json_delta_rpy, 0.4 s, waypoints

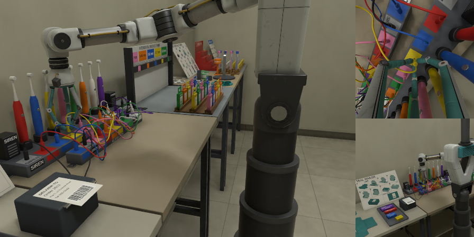R 675 -112 71, 0 0 -100, 100 -1 0, 9, tips 0 -11 199, 10 6 200, -9 5 199. Base. Camera 45 644 391, 28 -91 -31, -96 -29 -1

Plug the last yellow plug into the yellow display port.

{"arm": {"position": {"x": -2.9, "y": -1.8, "z": -7.3}, "rotation": {"roll": 0.0, "pitch": -0.1, "yaw": 0.0}, "grip": 0.00, "thumb": {"thumb_x": 0.0, "thumb_y": 4.2, "thumb_z": -1.3}, "index": {"index_x": -6.2, "index_y": -4.0, "index_z": -2.2}, "middle": {"middle_x": 6.3, "middle_y": -3.1, "middle_z": -2.1}}, "base": {"forward": 0.0, "left": -0.1, "turn_left": 0.0}}
